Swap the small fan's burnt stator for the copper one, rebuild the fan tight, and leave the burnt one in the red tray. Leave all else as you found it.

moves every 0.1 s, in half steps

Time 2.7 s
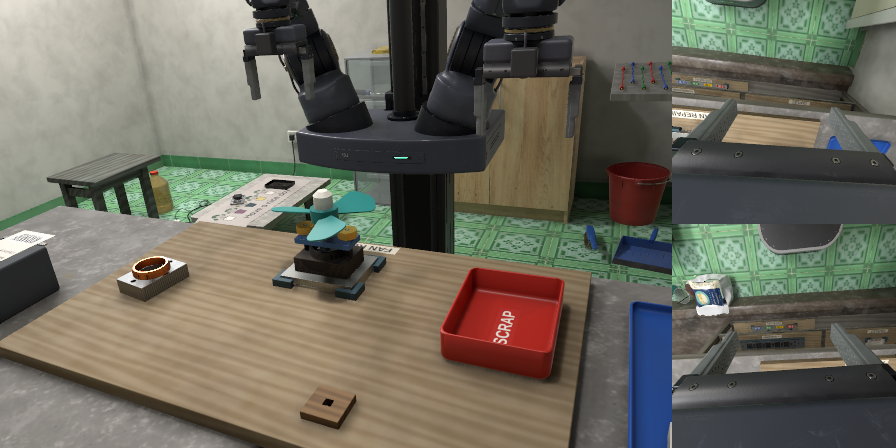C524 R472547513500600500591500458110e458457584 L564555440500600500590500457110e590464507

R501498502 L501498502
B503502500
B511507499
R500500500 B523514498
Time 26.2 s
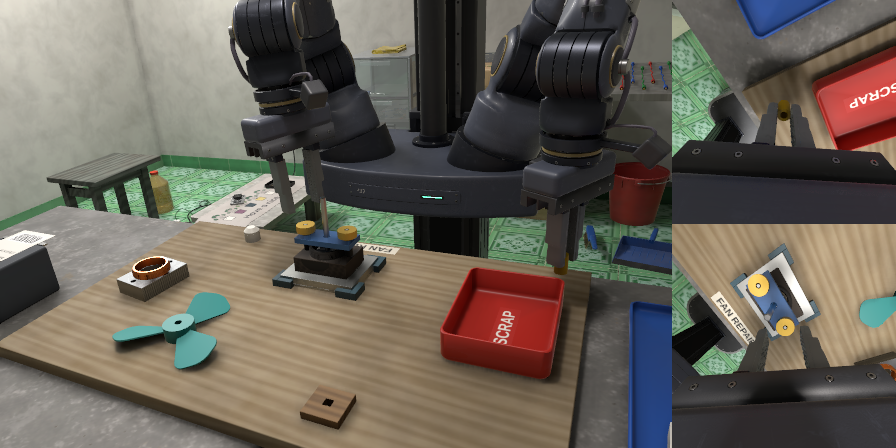C524 R484568421507600496420504440037e485464487 L563585397500600500417500445015e599469437

L499506504
hold
R499498503
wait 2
R499498503
L496498501
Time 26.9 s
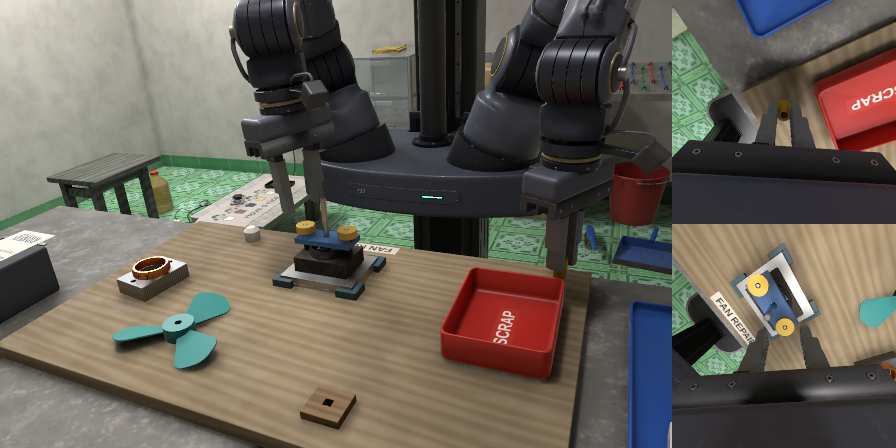C524 R484568421507600497420503440037e485464487 L563586397500600500417500445015e599469436

hold
R499498503
hold
hold
R499518504
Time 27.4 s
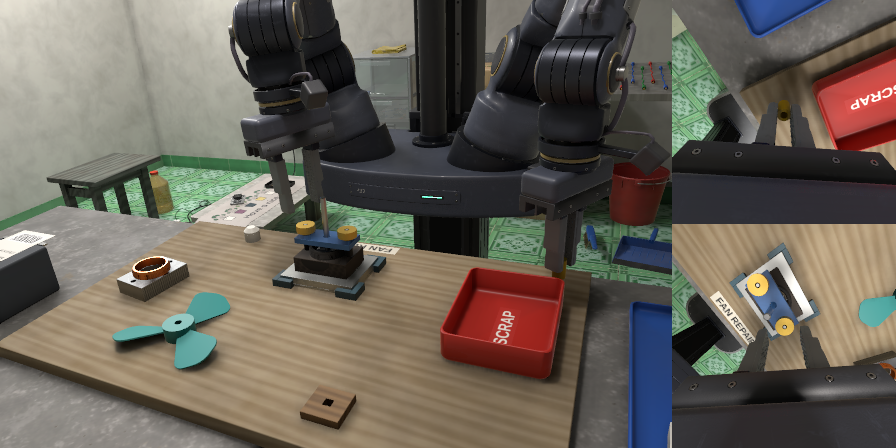C524 R484568421507600496420503440037e485464487 L563586397500600500417500445015e599469436

R499538504 L499500503
R499544504 L499510503
R499534503 L499520504
R499520503 L501518504
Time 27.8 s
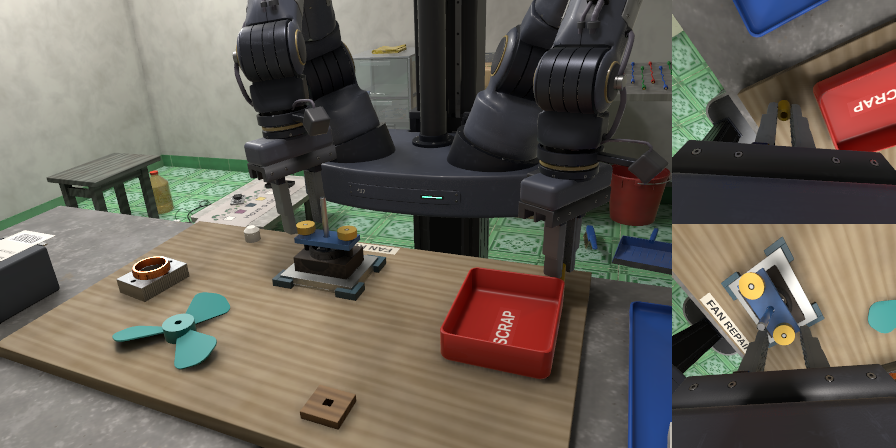C524 R484576421507600497420504440037e485466483 L563588397500600500417500445015e598470435

R501508502 L501510502
R501502502
hold
R499500503500500500475 L501498502500500500511
hold
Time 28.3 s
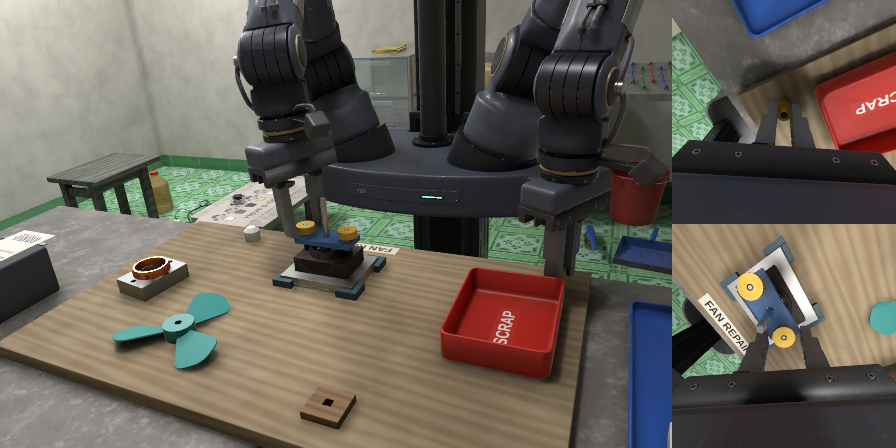C524 R484577421507600497420504440037e485467482 L563589397500600500417500445015e598470434

hold
hold
hold
hold
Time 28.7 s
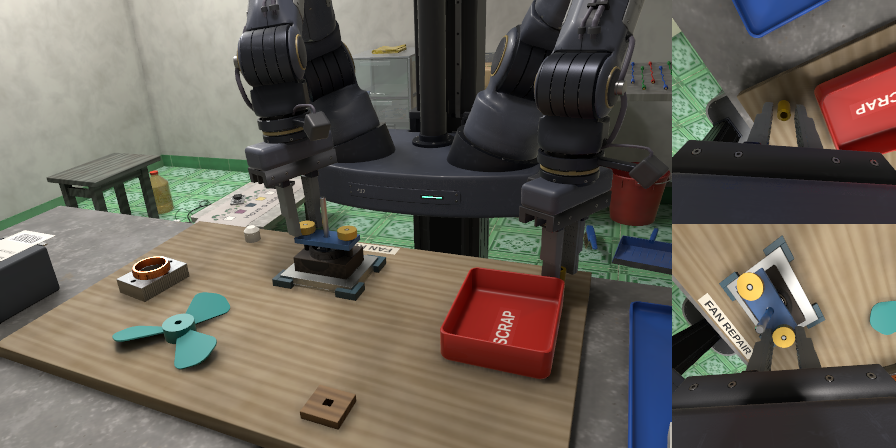C524 R484577421507600497420504440025e485467482 L563589397500600500417500445026e598470434

hold
hold
R501498502496450501500 L499484503
R501498502492402503500 L499464503500506500500
R501498502491376503500 L499436503498532501500
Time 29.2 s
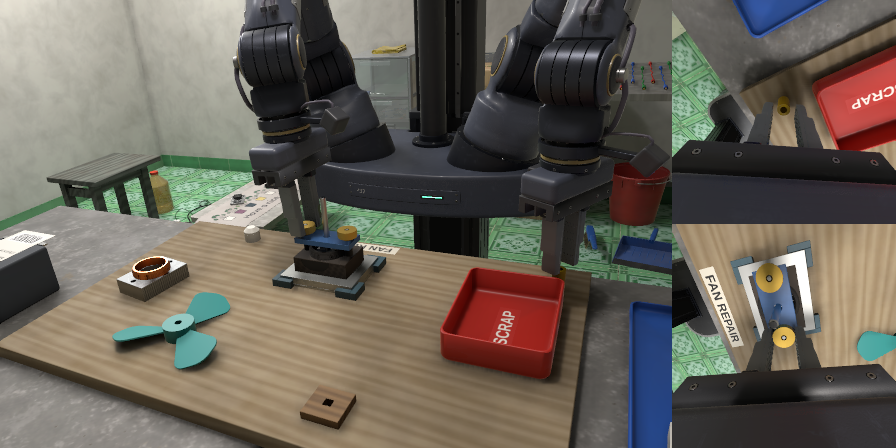C524 R484577421507600497452501412025e482467483 L563585397500600500415500448026e599469436

R501498502489376504500 L499418503498564501500
R501498504489374504500 L501424504499594498500
R499498504489372504500 L499444504499608498500
R499498504489372504500 L501466502500592500500
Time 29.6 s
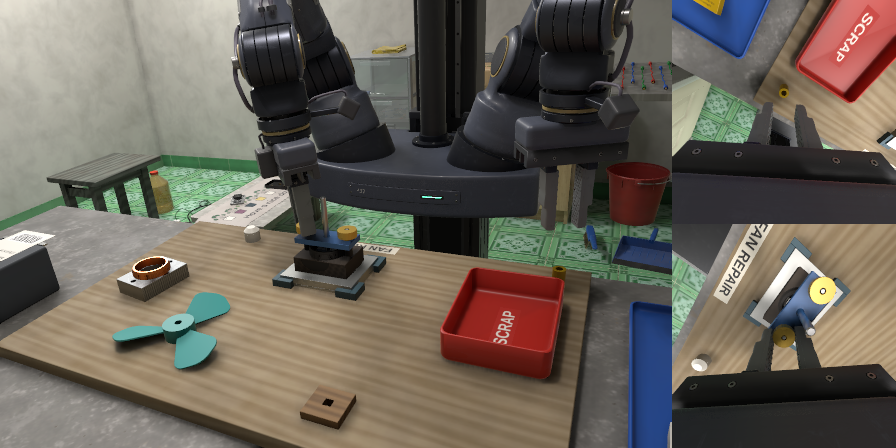C524 R484577421507600498538495408025e473468483 L563571397500600499400500509026e603465444

R499498504489372504500 L500476500500564500500
R499498504489376504500 L499488503500532500500
R499498504488374502500
R499498504490374502500
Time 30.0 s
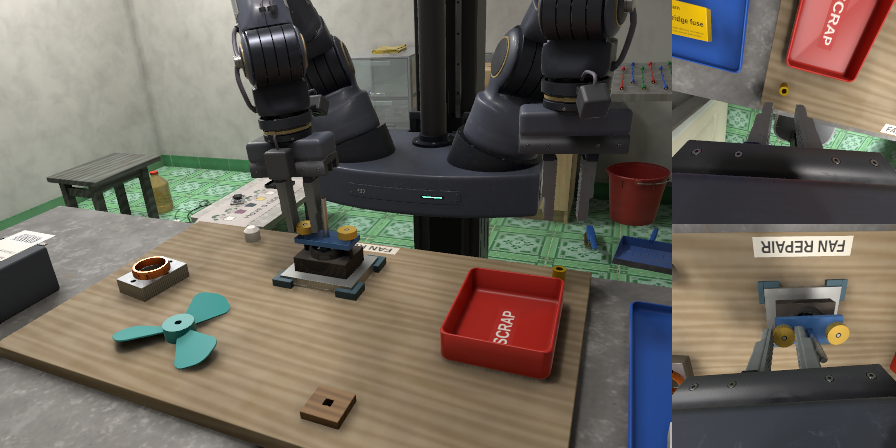C524 R484577421506600497596493473025e465471484 L563569397500600500405500530026e605465446

R499498504490374502500
R499500504491376503500
R499500504491376503500e456522501
R499500504491374503500
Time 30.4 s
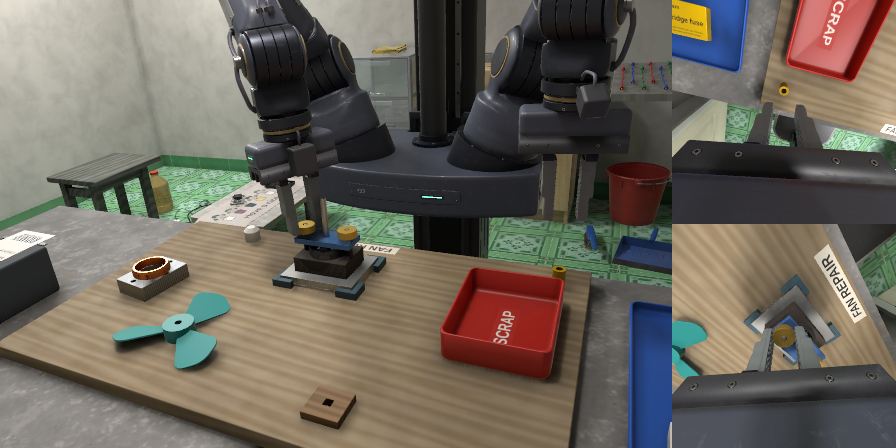C524 R484577421507600496582496557025e457474484 L563569397500600500404500529026e605465446

R499500504491374505500
R499500504491372505500
R499500504491376505500
R499498504491372505500
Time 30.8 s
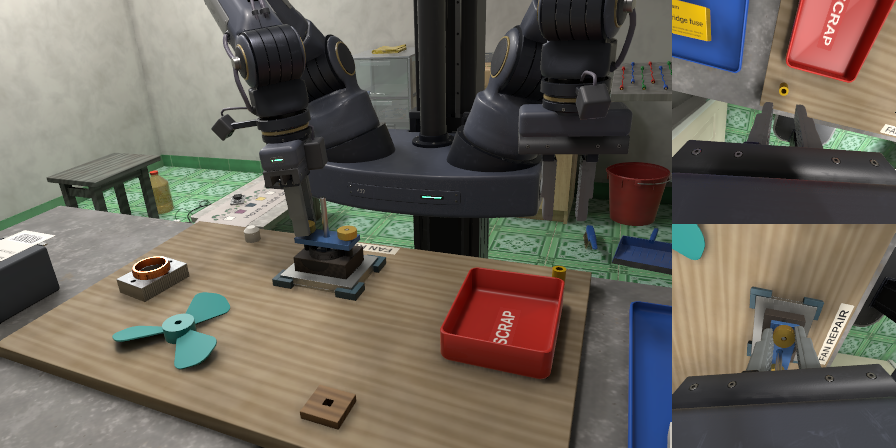C524 R484577421508600497507502600025e449479484 L563569397500600500404500529026e605465446

R499498504489382506511
R499498504492424503500
hold
hold
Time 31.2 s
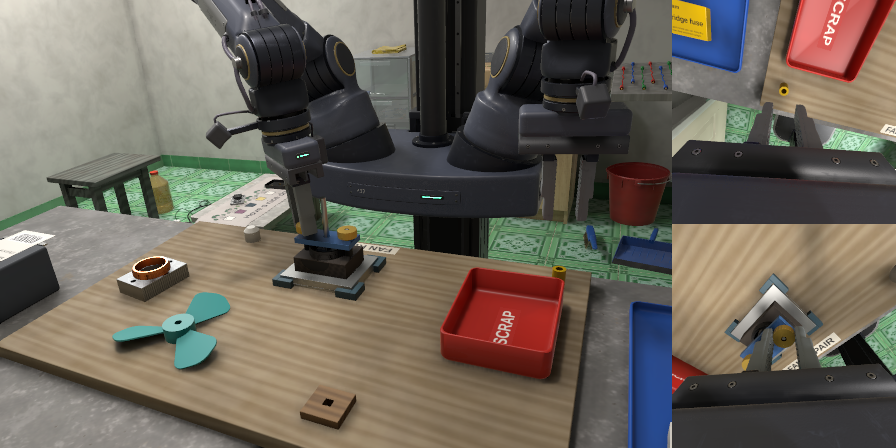C524 R484577421507600498463505593029e446482484 L563569397500600500404500529026e605465446

hold
hold
R500500500498500501500
hold
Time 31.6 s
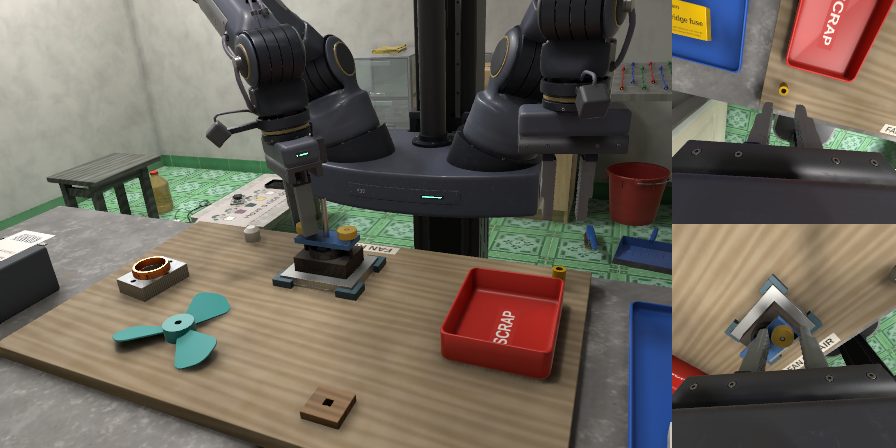C524 R484577421507600496463506593036e446482484 L563569397500600500404500529026e605465446

hold
hold
R501492504504550499500
R501486502507598495500
R501482502509626495500e528474507
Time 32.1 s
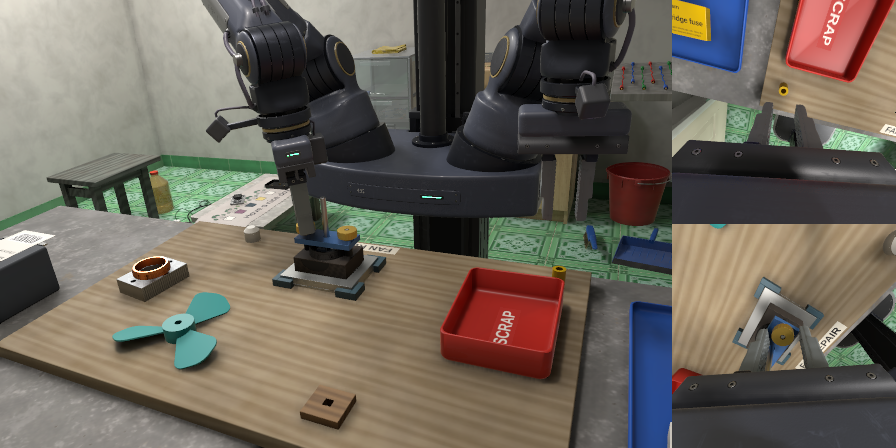C524 R484575421507600496495504600036e448479485 L563569397500600500404500529026e605465446

R499484503509624495500
R499488503509628495500
R497494503509626495500
R494498506509626495500
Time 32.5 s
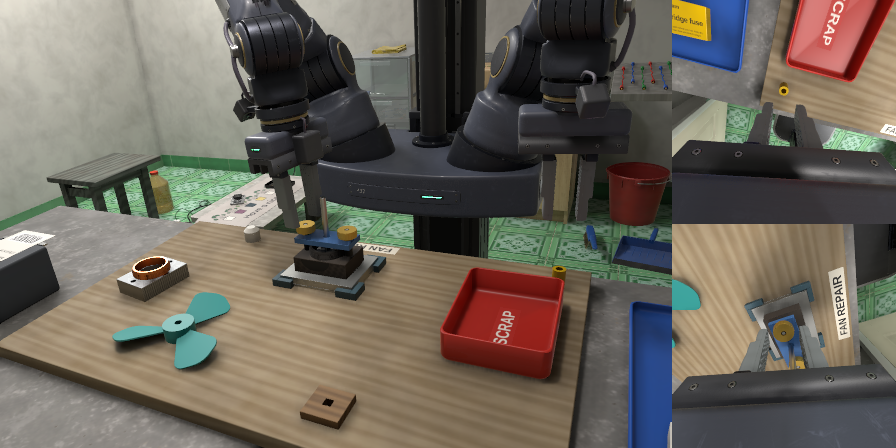C524 R484573421507600496574497568036e454474486 L563569397500600500404500529026e605465446

R490500508509628497500
R493500505509626495500
R497498503509628495500
R499498503509624495500
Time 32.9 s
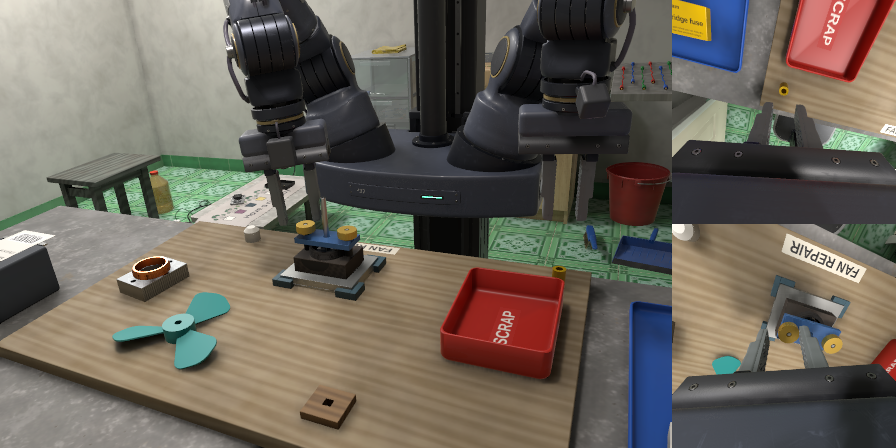C524 R482574422507600496598492484036e462470487 L563569397500600500404500529026e605465446

R501498502509624495500
R501498502509626495500
R501498502509624495500
R504502501509626495500
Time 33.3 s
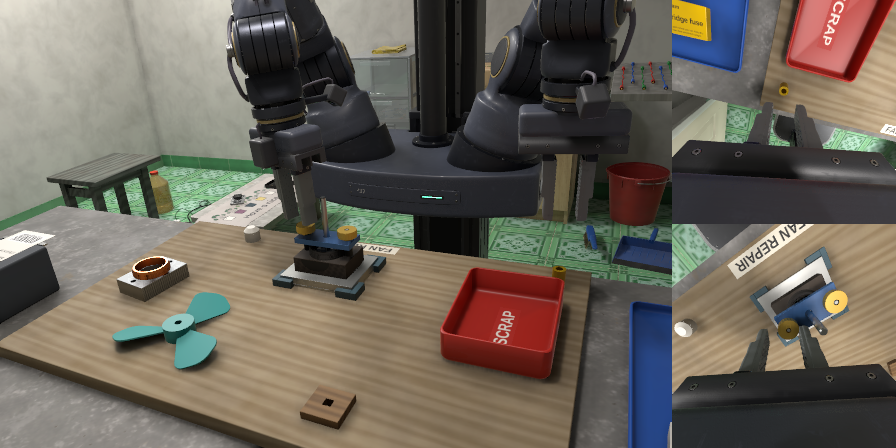C524 R482573422507600496551493414036e469467487 L563569397500600500404500529026e605465446

R508508497509628495500e538498486
R508512497509626495500
R504514501509626495500
R503510501509628495500
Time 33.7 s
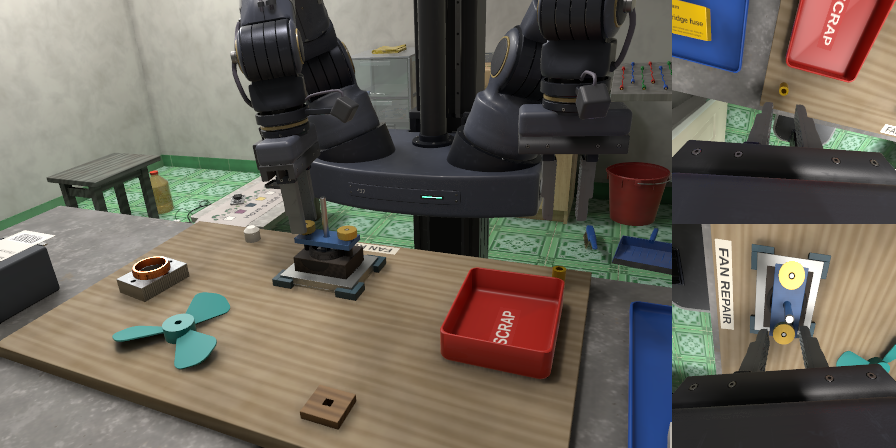C524 R484576421507600496464499407036e478467484 L563569397500600500404500529026e605465446

R503504501509616495477
R501502502505576496500
R499500503502522499500
R499500503497456503500
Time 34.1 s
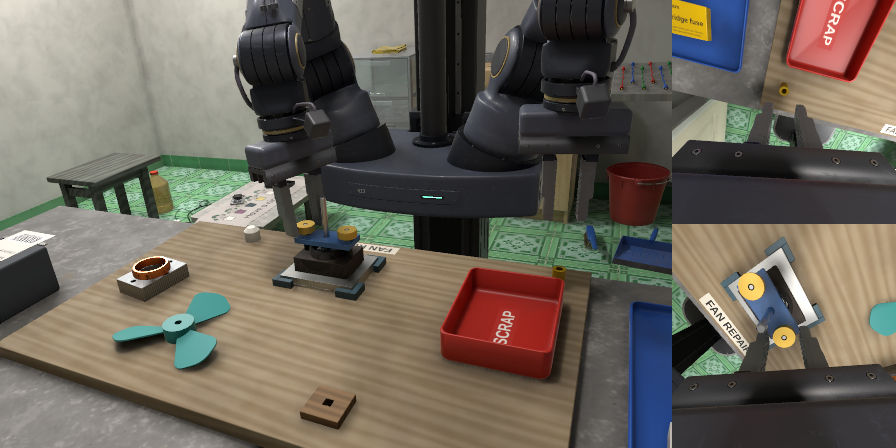C524 R484577421507600497421504439036e484467483 L563569397500600500404500529026e605465446

R499500503493406505500
R499500504491378503500
R499498504491374503500
R499498504489372506500
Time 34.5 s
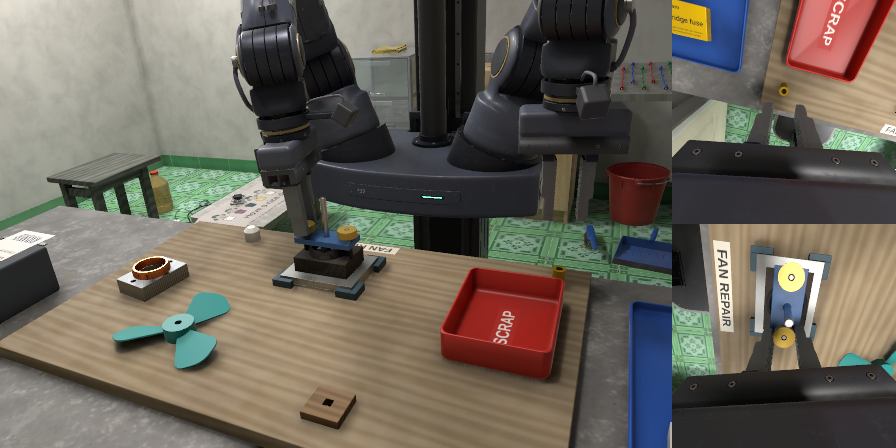C524 R484577421507600497485498401025e476468483 L563569397500600500404500529026e605465446

R499498504489376506500
R499498504489376504500
R499498504489374504500
R499498504488372502500
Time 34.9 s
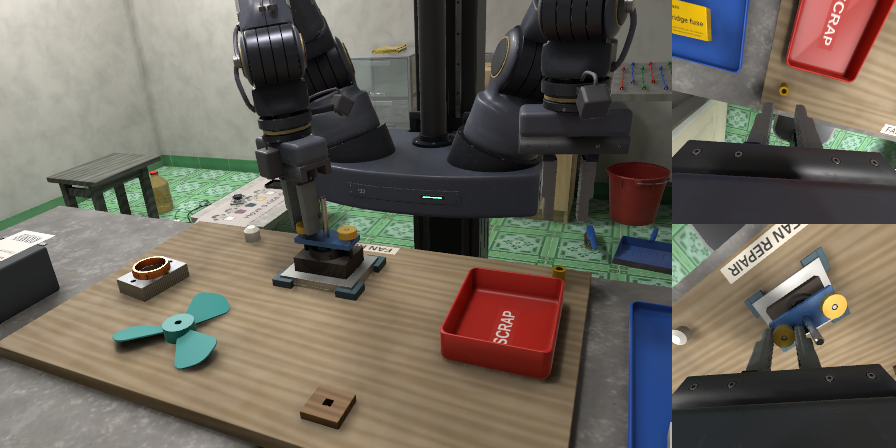C524 R484577421506600497566494425025e468469484 L563569397500600500404500529026e605465446

R499498504490374502500e450518503
R499498504490372502500
R499498504491372503500
R499498504491374503500
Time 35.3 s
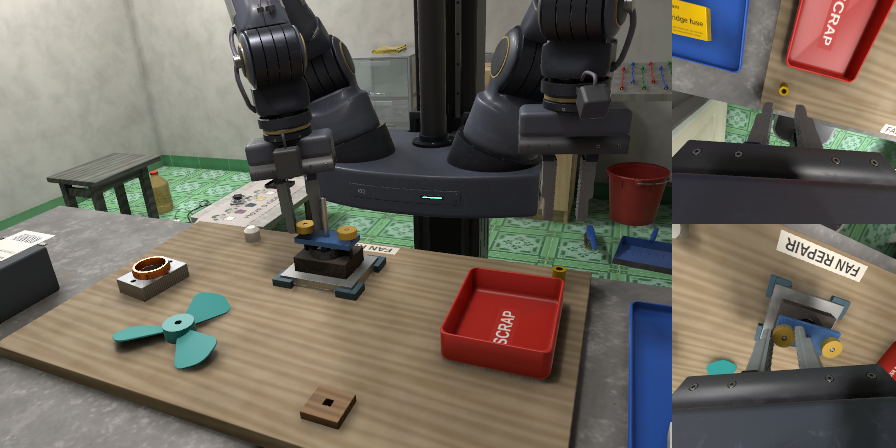C524 R484577421507600496600494505025e460473484 L563569397500600500404500529026e605465446

R499498504491374503500
R499498504491376505500
R499500504491376505500
R499500504491372505500
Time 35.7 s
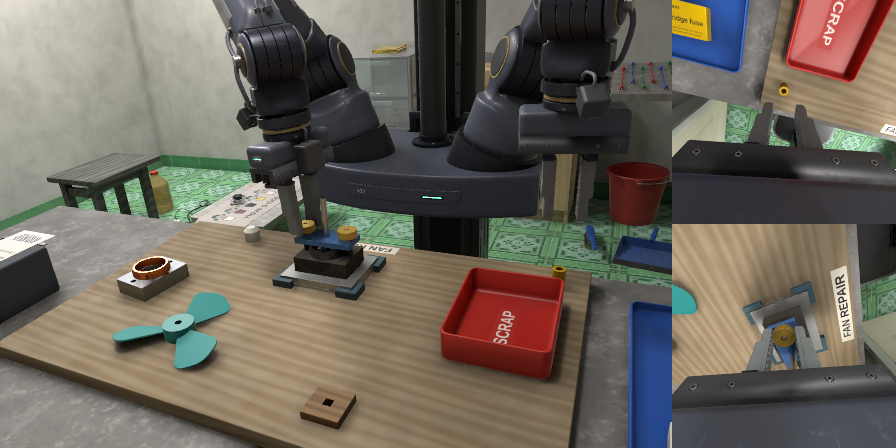C524 R484577421507600496559499581025e452477485 L563569397500600500404500529026e605465446

R499500504491376505500
R499500504489372506500e461530499
R499500504489380506511
R499500504492420503500
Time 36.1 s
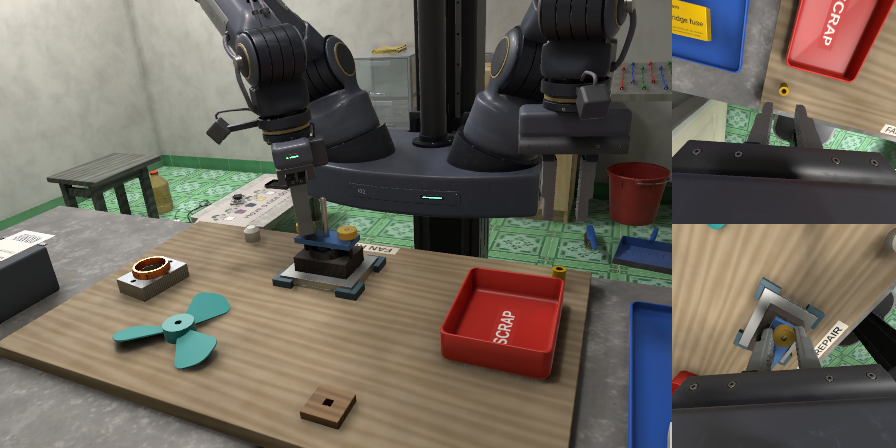C524 R484577421507600497477504597025e446482484 L563569397500600500404500529026e605465446

hold
hold
hold
hold
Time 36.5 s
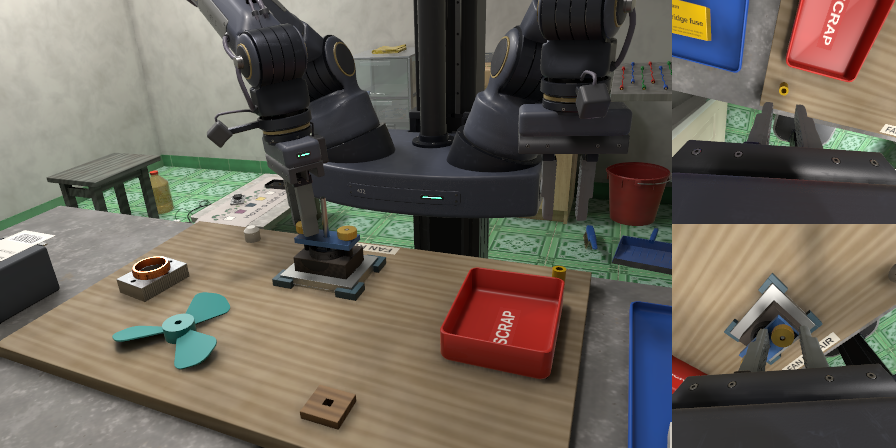C524 R484577422507600497463505593036e444483484 L563569397500600500404500529026e605465446

hold
hold
R501492502504548499500
R501486502507598495500
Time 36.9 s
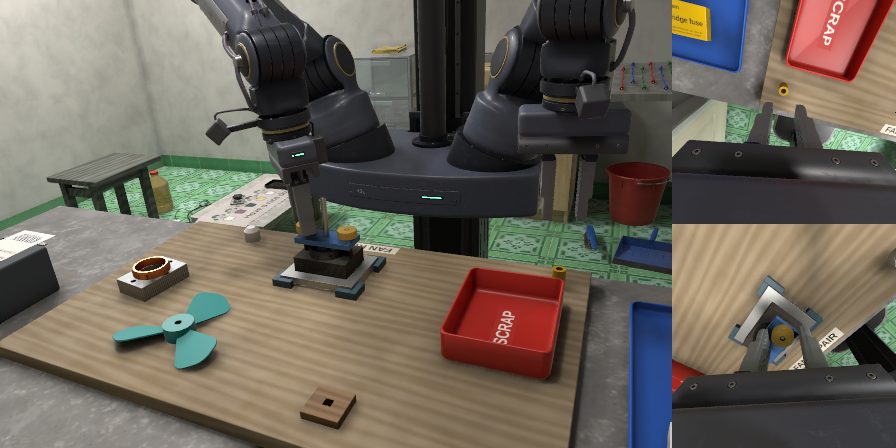C524 R484576421507600497483504599036e445482484 L563569397500600500404500529026e605465446

R501482502507624495500
R499482503509626495500
R499488503509628495500
R497494503509626495500
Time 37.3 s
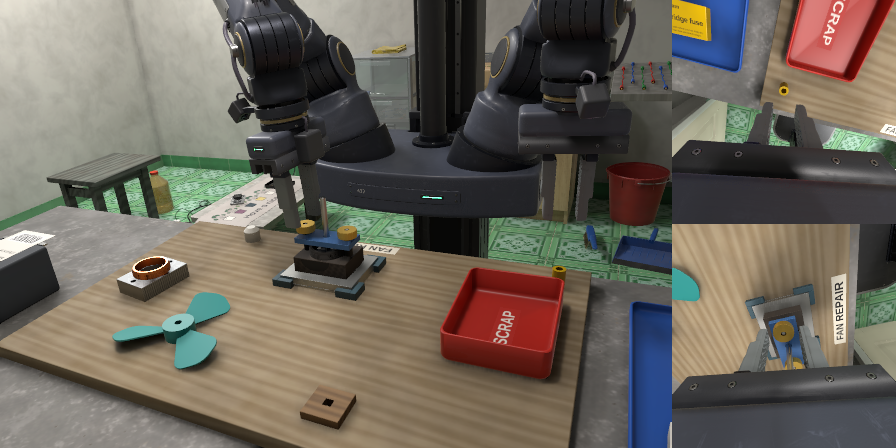C524 R484573421507600496566498575036e452476486 L563569397500600500404500529026e605465446

R493498505509624497500
R490498508511626494500
R493500505509626495500
R497500503509624495500e527486499
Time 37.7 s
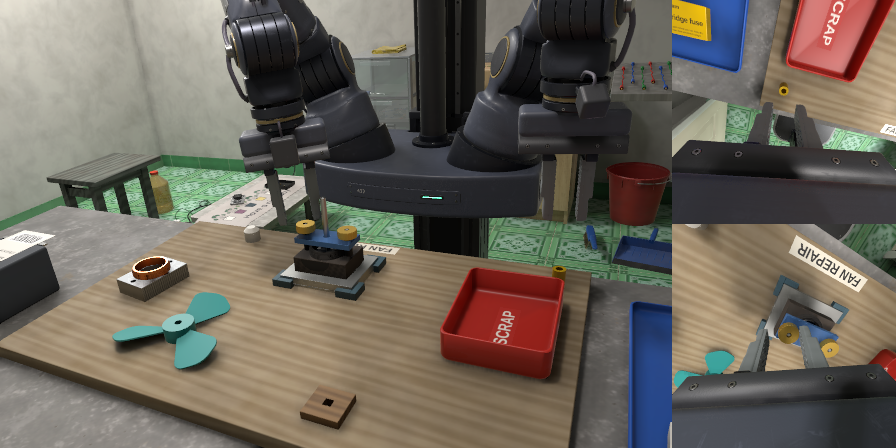C524 R482573422507600496600493496036e459471487 L563569397500600500404500529026e605465446

R501498502509626495500
R501498502509628495500
R501498504509626497500
R501500502509624495500
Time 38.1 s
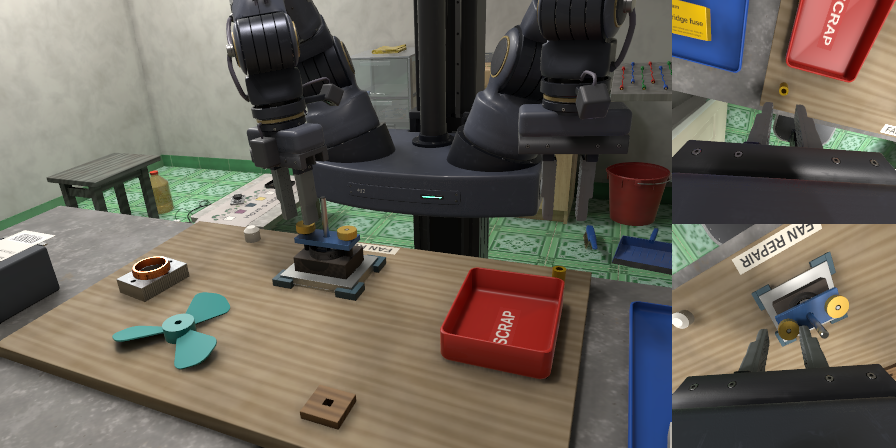C524 R482573422507600496559493420036e466468487 L563569397500600500404500529026e605465446

R504502501509624495500
R508508497509626495500
R508510497509624495500
R504514499509628495500
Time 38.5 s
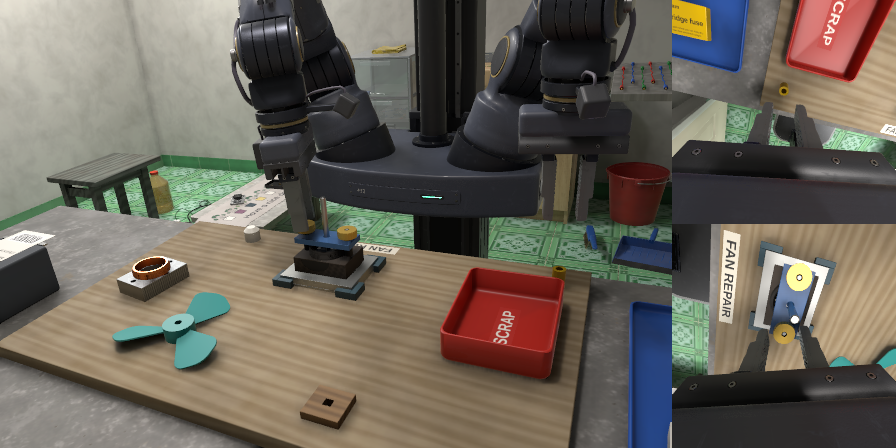C524 R484575421507600496474498403036e475467485 L563569397500600500404500529026e605465446

R503510501509626495500
R501504504509616495477e536500493
R501500502506574498500
R499502503502522499500
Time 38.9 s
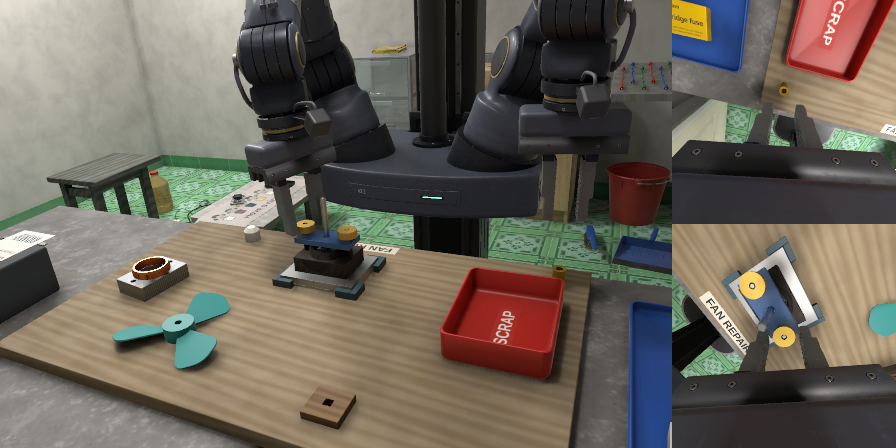C524 R484576421507600497421504439036e483467483 L563569397500600500404500529026e605465446

R499500503496456501500
R499500503492406503500
R499498503491378505500
R499498503491376505500
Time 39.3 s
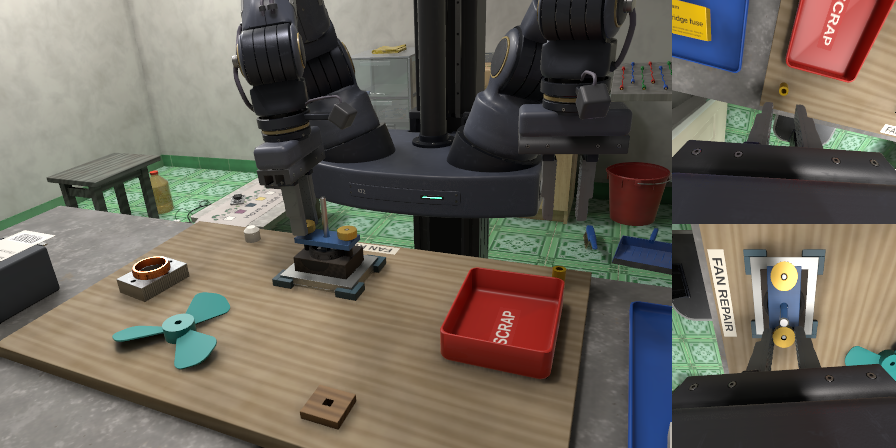C524 R484577421507600497473499404025e477467483 L563569397500600500404500529026e605465446

R499498503489376504500
R499498504489372504500
R499498504489374504500
R499498504489374504500
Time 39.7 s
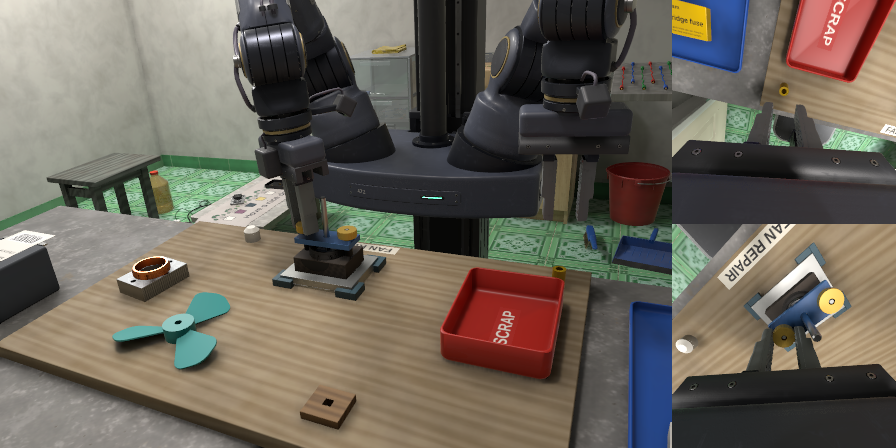C524 R484577421506600498558495419025e469469484 L563569397500600500404500529026e605465446

R499498504488374502500e451514505
R499498504490376502500
R499498504490376502500
R499498504490376502500
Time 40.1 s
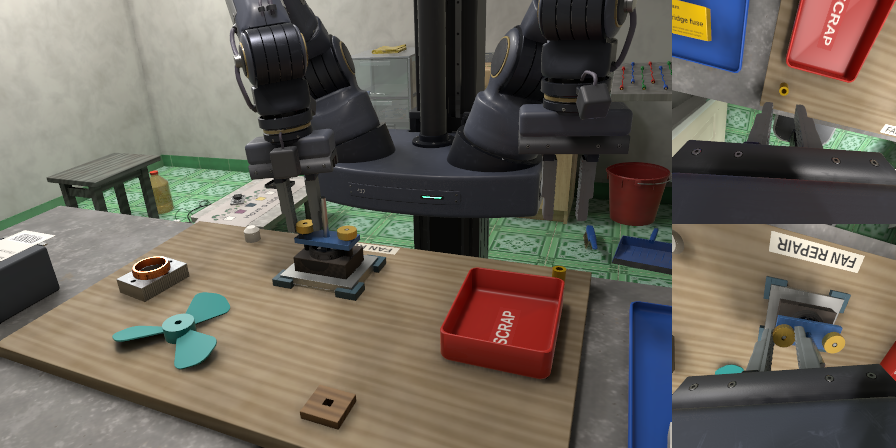C524 R484577421506600496600494494025e461472484 L563569397500600500404500529026e605465446

R499498504490374502500
R499498504492374503500
R499498504491374505500
R499498504491374505500
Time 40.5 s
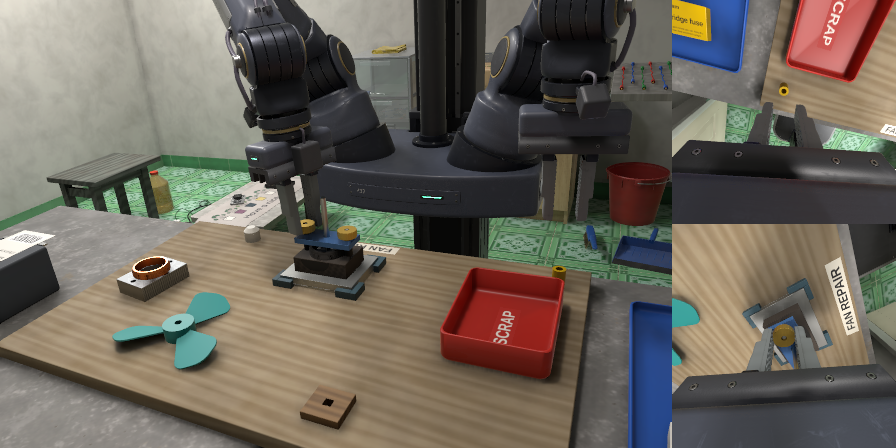C524 R484576421507600496568498574025e454476485 L563569397500600500404500529026e605465446

R499500504491372505500
R499500504491374505500e461530499
R499500504489374504500
R499500504489382504511
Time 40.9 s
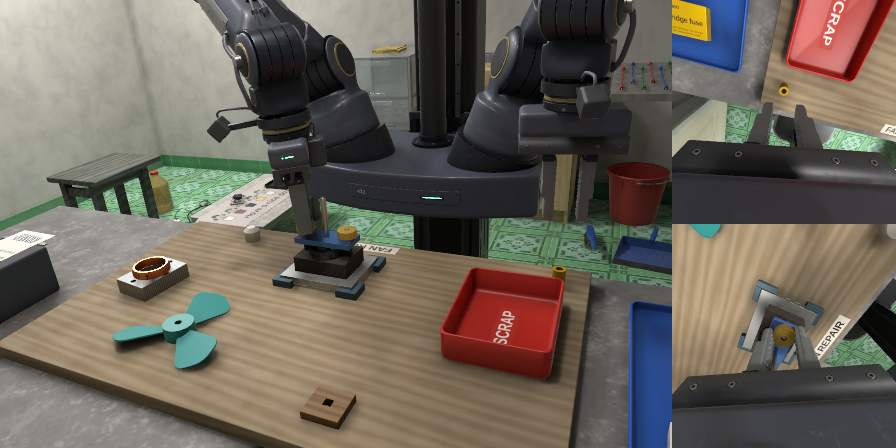C524 R484576421508600497486504599025e446482484 L563569397500600500404500529026e605465446

R499500504492424503500
R499500504494468502500
hold
hold
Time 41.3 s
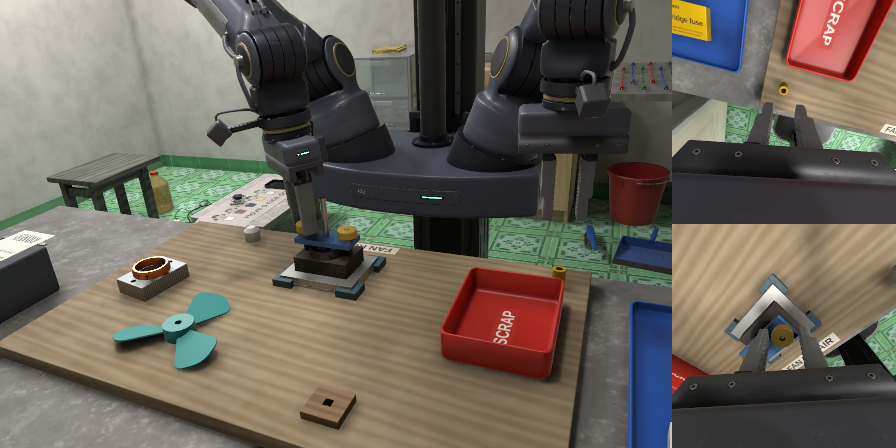C524 R484576422507600496463506593035e444483484 L563569397500600500404500529026e605465446

hold
hold
hold
R501492502504550499500
R501486502507598495500
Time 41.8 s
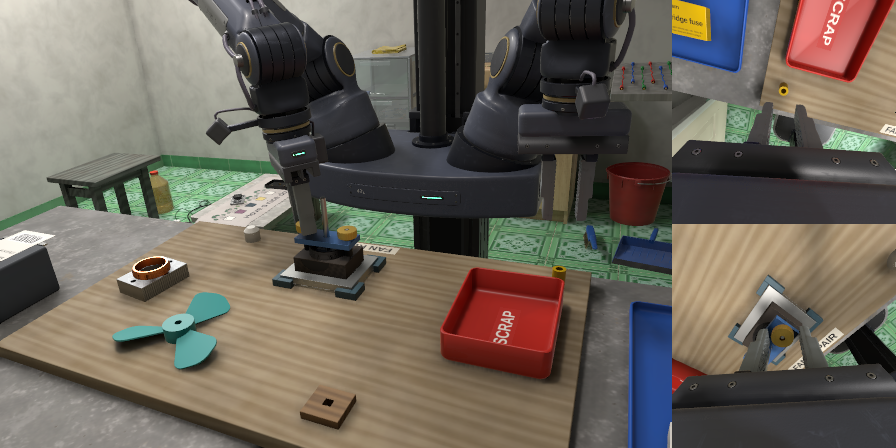C524 R484576421507600496484505599035e445483485 L563569397500600500404500529026e605465446

R500480500509626495500
R499482503509624495500
R499490503509624495500
R497496503509626495500
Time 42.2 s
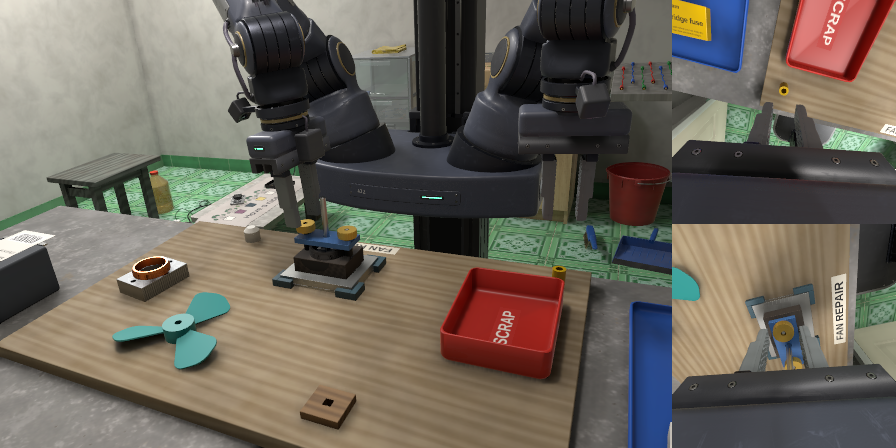C524 R484573421507600496567498575035e452476486 L563569397500600500404500529026e605465446

R493498505509624495500e524482502
R490498508509624495500
R492498507511628494500
R497500503509624495500
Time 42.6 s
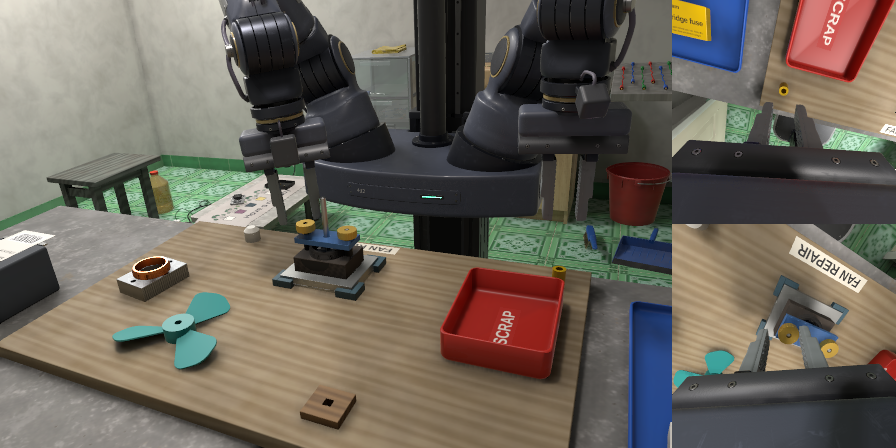C524 R482573422508600496600492496035e457472487 L563569397500600500404500529026e605465446

R501498502509626497500
R501498502509626495500
R501498502509626495500
R501500502509624495500
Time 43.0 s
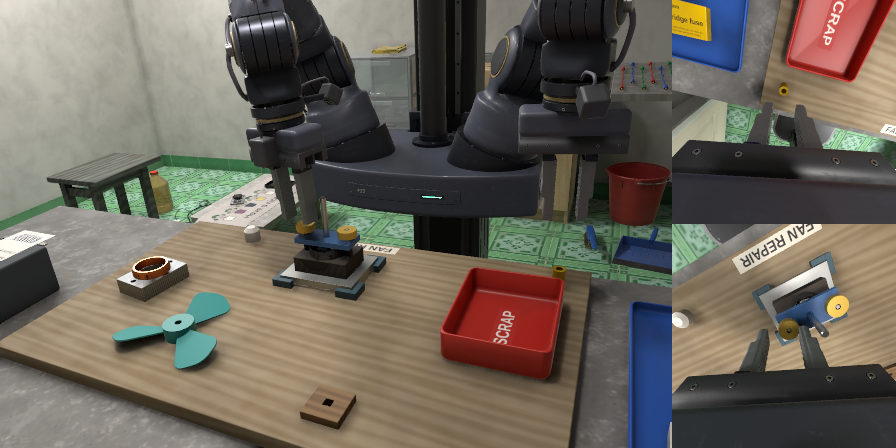C524 R482573422507600496559493420035e465469487 L563569397500600500404500529026e605465446

R506502500509624495500
R508506497509626495500
R508512499509624495500
R504514501509624495500e538500486
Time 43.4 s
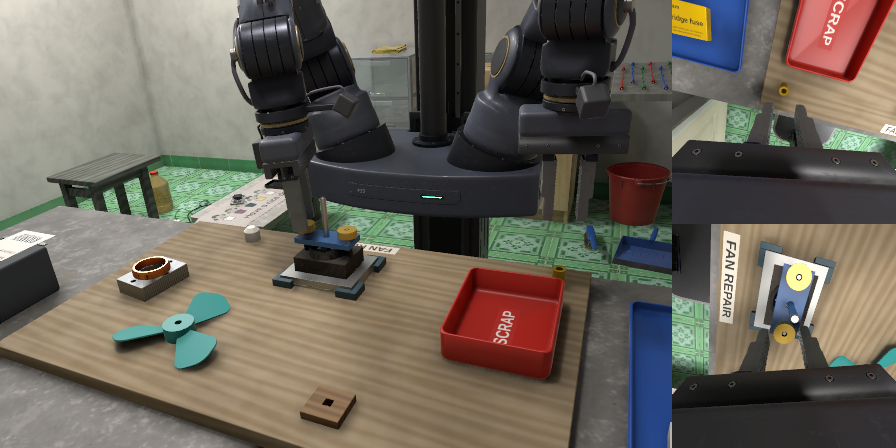C524 R484575421507600496475498403035e474467485 L563569397500600500404500529026e605465446

R503510501509626495500e538500488
R501504502509618495477e537498491
R501500502506574498500
R499500503502522499500
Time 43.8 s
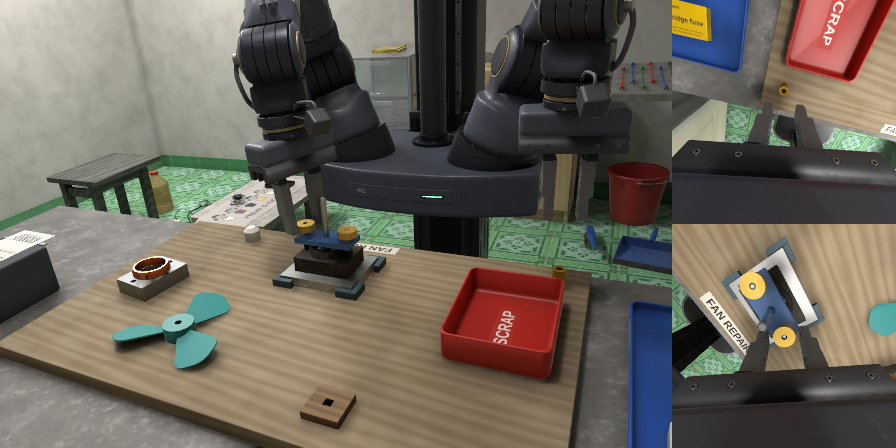C524 R484576421507600497420504439035e481466483 L563569397500600500404500529026e605465446

R499500503496456501500
R499500503492404503500
R499500503491378505500
R499500503489372506500
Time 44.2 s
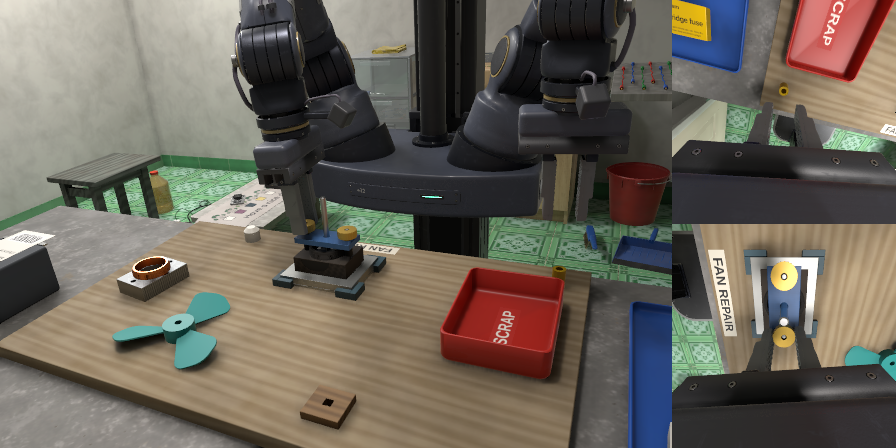C524 R484576421507600497473499404025e476467483 L563569397500600500404500529026e605465446

R501500502489376506500
R501498504489374504500
R501498504489374504500
R501498504489374504500
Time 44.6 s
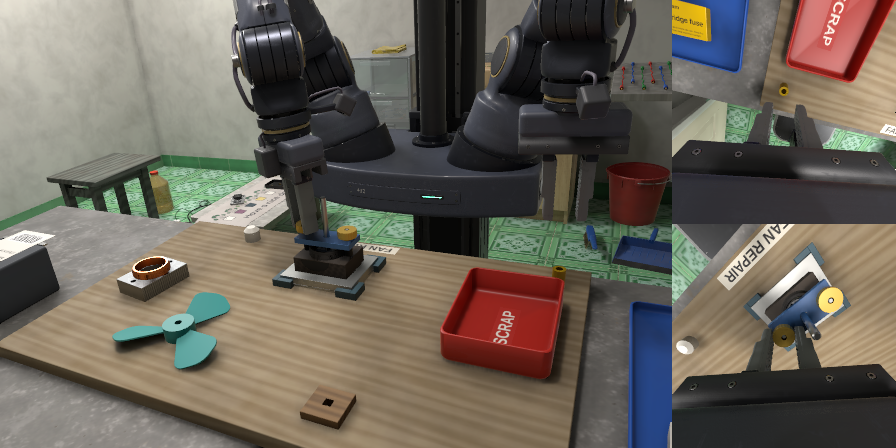C524 R484576421507600497557494418025e468469484 L563569397500600500404500529026e605465446

R499498504489372504500
R499498504488372502500e451520505
R499500504490372502500
R499500504490374502500
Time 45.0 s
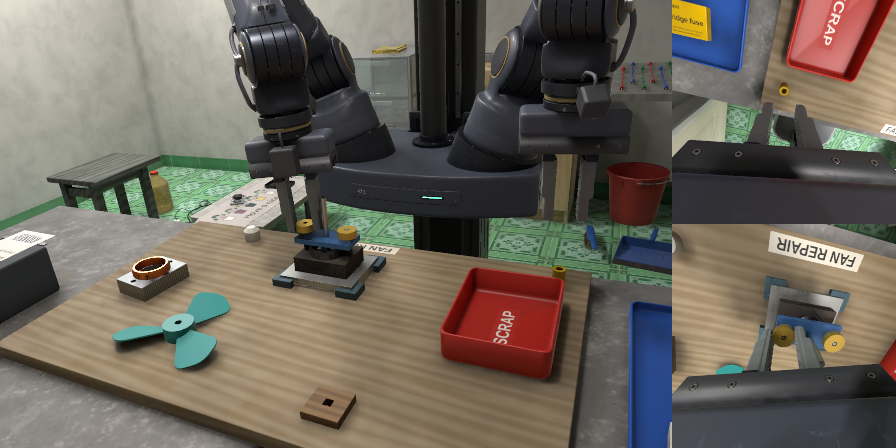C524 R484576421506600497600493494025e460473484 L563569397500600500404500529026e605465446

R499500504491372503500
R499500504491374503500
R499500504491376505500
R499500504491374505500
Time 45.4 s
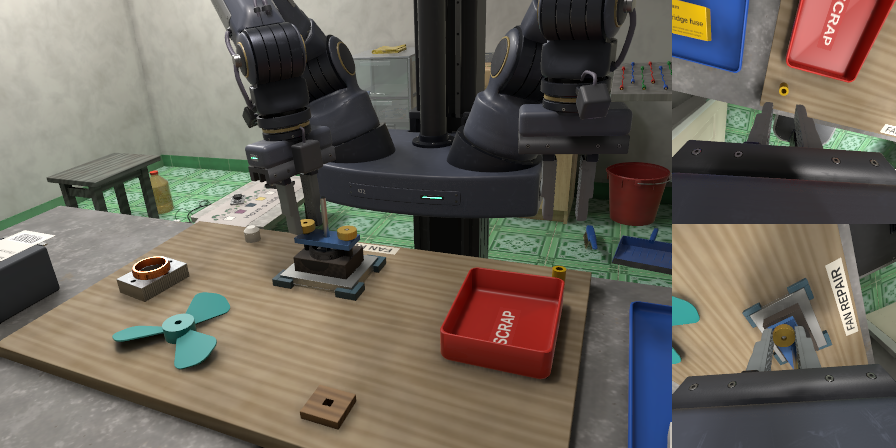C524 R484576421507600496567498574025e452477485 L563569397500600500404500529026e605465446

R499500504491376505500
R499500504491376505500
R499498504491374505500e463530498
R499498504489382506511
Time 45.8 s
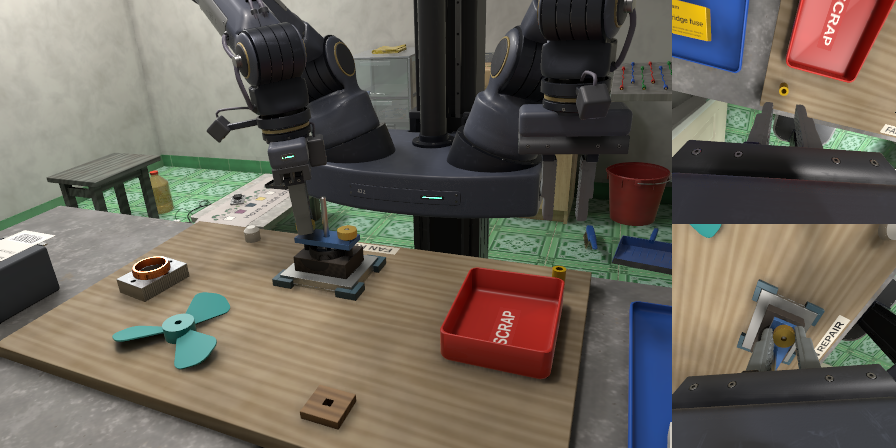C524 R484576421507600498486503599025e446482484 L563569397500600500404500529026e605465446

R499498503492424503500
hold
hold
hold
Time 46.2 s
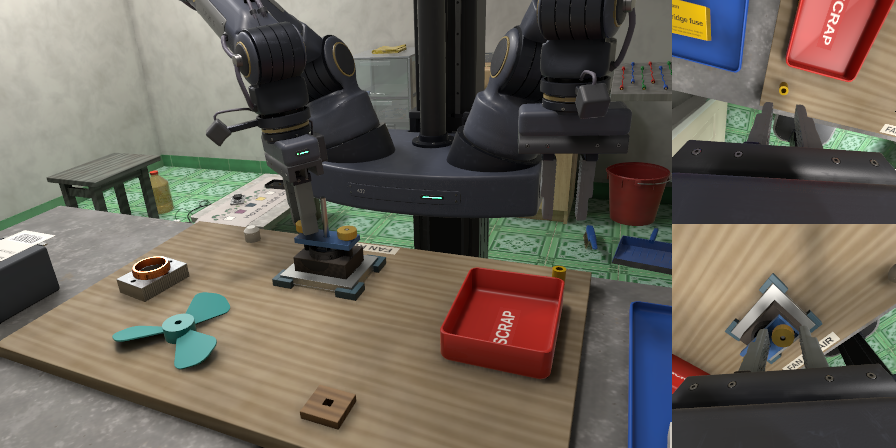C524 R484576421507600497463506593036e443484484 L563569397500600500404500529026e605465446

R501500502498500501500
hold
hold
hold
